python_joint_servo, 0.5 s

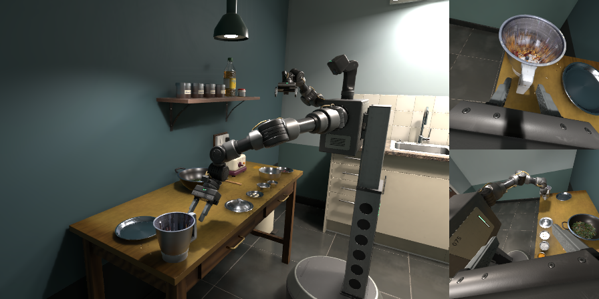R joints 101 38 -53 106 -63 47 -91, 419 -69 580, -27 83 -49, 95 30 -2, 110. L joints 79 71 -108 65 -56 -36 -8, 437 823 115, 4 71 -71, 100 -6 0, 52. Torso joints 777. Camera -173 1601 612, 51 -83 -22, -85 -53 2
right.servo_j([1.759, 0.656, -0.932, 1.855, -1.097, 0.816, -1.592])
right.gripper.move(0.110)
left.servo_j([1.372, 1.234, -1.885, 1.133, -0.983, -0.635, -0.146])
left.gripper.move(0.052)
torso.move(0.777)

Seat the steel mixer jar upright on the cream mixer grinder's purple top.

right.servo_j([1.758, 0.657, -0.932, 1.855, -1.097, 0.816, -1.592])
left.servo_j([1.249, 1.149, -1.911, 0.878, -0.798, -0.486, -0.250])
